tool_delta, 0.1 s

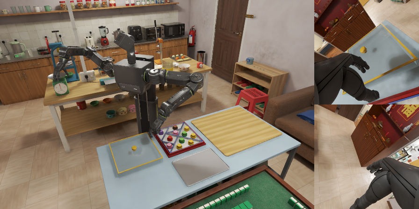R -746 534 1374, 0 100 0, -44 0 -90, 81, tips 13 -10 103, 18 89 104, 3 90 105, -11 90 102, -24 88 86. L -49 832 1027, 0 100 0, 80 0 60, 53, tips 13 -7 105, 20 -72 105, 6 -72 105, -9 -34 55, -18 -33 50. Base. Camera 934, -2 50 86, 100 4 0

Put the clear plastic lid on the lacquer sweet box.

R500500500 L504429499500500498501t500500500i500500500m500500500r500500500l500500499 B500500500
